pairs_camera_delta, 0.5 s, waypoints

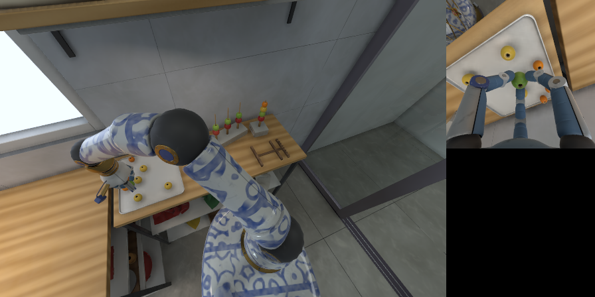R -375 141 649, -8 52 85, -79 -55 27, 24, tips 0 -20 146, 16 9 146, -19 10 146. Base. Camera 698, 0 -58 -81

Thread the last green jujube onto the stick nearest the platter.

position x=+78 y=-96 z=-9 rotation rx=+0.0 ry=-1.1 rz=-2.6 grip=-15 thumb thumb_x=+0 thumb_y=+6 thumb_z=-2 index index_x=-8 index_y=-4 index_z=-4 middle middle_x=+9 middle_y=-4 middle_z=-3 | base forward=+0 left=+0 turn_left=+0.0
